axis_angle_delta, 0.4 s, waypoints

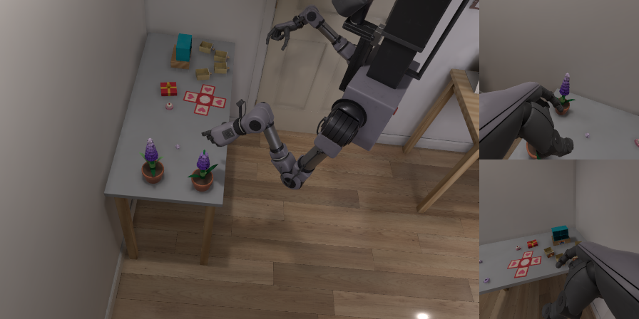R 551 -357 1003, -8 64 -77, 100 3 -8, 45, tips 15 5 124, 24 87 126, 5 44 74, -11 40 66, -27 37 59. L 469 324 1044, 57 -29 -77, -37 -92 8, 31, tips 15 -14 125, 23 -78 126, 5 -43 74, -11 -40 66, -27 -38 59. Base. Camera -53 1222 2296, 23 -55 -80, -84 -53 11

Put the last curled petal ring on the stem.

right position: 0.0 0.0 0.0; gripper: 4.5; thumb: 0.0 -0.1 0.0; index: 0.0 0.0 0.0; middle: 0.0 0.0 -0.1; ring: 0.0 0.0 0.0; little: 0.0 0.0 0.0
left position: 4.3 -9.4 -8.8; rotation: 0.00 0.00 -1.00 26.9; gripper: 3.2; thumb: 0.0 0.0 0.0; index: 0.0 0.0 0.0; middle: 0.0 0.0 0.0; ring: 0.0 0.0 0.0; little: 0.0 0.0 0.0
base: 0.0 0.0 0.0
